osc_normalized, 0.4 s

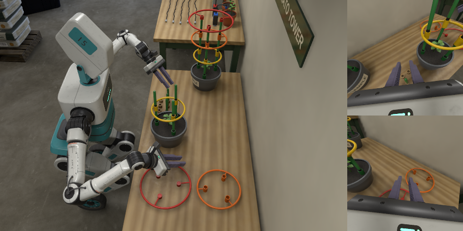R 526 -355 213, 71 39 -58, 46 -89 -4, 25. L 462 171 229, 60 -41 -69, -57 -82 0, 30. Base. Camera 507 -1111 1333, -1 68 -73, 100 1 -1

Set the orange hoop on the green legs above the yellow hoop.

[0.376, -0.308, -0.311, -0.030, 0.026, -0.139, 0.61, -0.048, 0.367, -0.362, -0.005, 0.000, 0.064, 0.53, 0.000, 0.000, 0.000]
